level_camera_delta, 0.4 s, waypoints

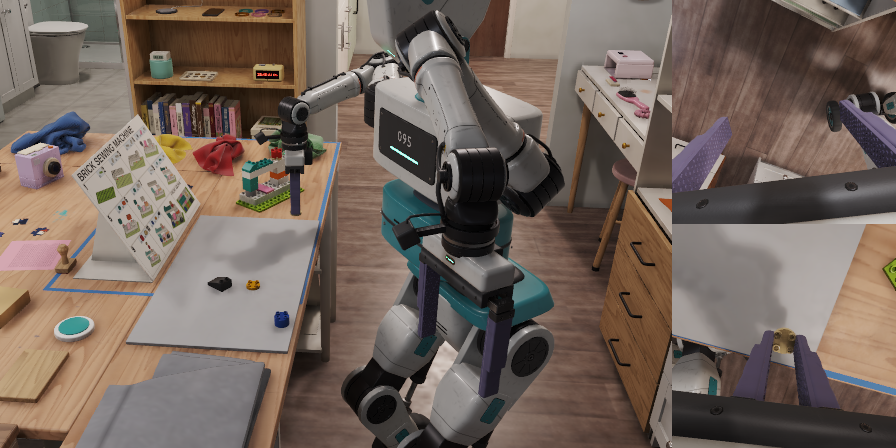R -101 788 1646, 0 100 -1, -6 1 100, 24. L 163 574 748, 0 100 0, -45 0 89, 128. Base. Camera 861, 0 45 89, 100 -1 0

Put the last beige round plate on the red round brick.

R463433632501545500476 L500500500
